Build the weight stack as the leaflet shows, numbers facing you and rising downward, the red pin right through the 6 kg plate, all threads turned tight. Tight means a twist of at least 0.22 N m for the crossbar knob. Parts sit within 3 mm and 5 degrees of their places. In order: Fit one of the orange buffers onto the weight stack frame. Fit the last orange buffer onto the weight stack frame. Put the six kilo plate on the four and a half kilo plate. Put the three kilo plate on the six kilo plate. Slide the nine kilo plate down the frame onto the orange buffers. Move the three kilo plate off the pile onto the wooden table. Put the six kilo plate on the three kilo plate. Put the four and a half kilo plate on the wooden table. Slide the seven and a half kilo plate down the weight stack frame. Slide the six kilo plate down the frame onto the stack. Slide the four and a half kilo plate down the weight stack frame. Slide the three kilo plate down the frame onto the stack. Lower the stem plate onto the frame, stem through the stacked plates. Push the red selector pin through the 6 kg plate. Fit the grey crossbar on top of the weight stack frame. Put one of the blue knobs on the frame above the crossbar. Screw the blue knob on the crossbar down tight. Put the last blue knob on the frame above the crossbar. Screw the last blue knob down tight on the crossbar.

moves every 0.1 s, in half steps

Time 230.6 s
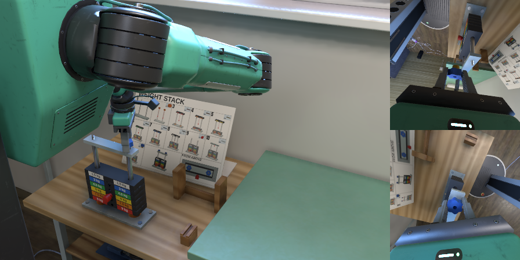C529 R447663517500600500488500401034e531591481 L405650524556577468550500587035e307633482

R499498497500612500500
R499498497500612500500e495540479
R499498497500612500500
R498496496500612500500
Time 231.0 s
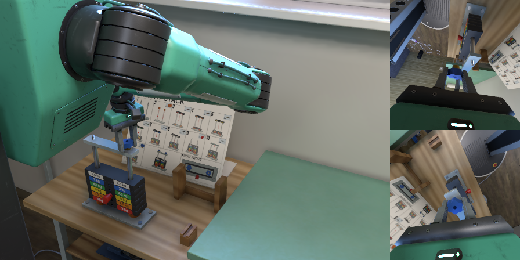C529 R447664517501600500425501434034e530600476 L405650524556577468550500587035e307633483

R498496496500612500500
R498496496500612500500e485544475
R498496496500614500500
R497496498500612500500
